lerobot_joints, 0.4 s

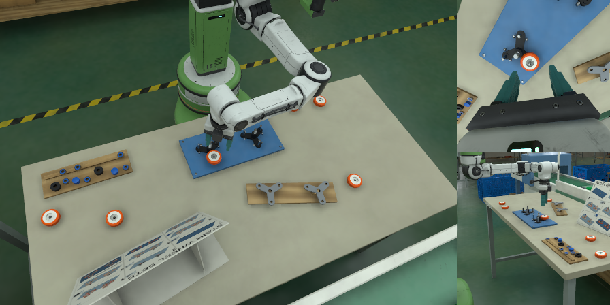R joints -13 88 84 95 -88 -96 -45, 720 -283 125, 0 0 -100, 60 80 0, 61. Torso joints 346. Base. Camera 1256 -552 1041, -46 27 -85, 39 92 8
{"j1.pos": -12.8, "j2.pos": 87.8, "j3.pos": 84.1, "j4.pos": 94.8, "j5.pos": -88.4, "j6.pos": -96.0, "j7.pos": -44.5, "grip.pos": 65, "t1.pos": 345.5, "forward.pos": 0.0, "left.pos": 0.0, "turn_left.pos": 0.0}

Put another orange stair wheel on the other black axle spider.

{"j1.pos": -12.8, "j2.pos": 87.8, "j3.pos": 84.1, "j4.pos": 94.7, "j5.pos": -88.4, "j6.pos": -96.0, "j7.pos": -44.6, "grip.pos": 65, "t1.pos": 345.5, "forward.pos": 22.7, "left.pos": 60.8, "turn_left.pos": -0.1}
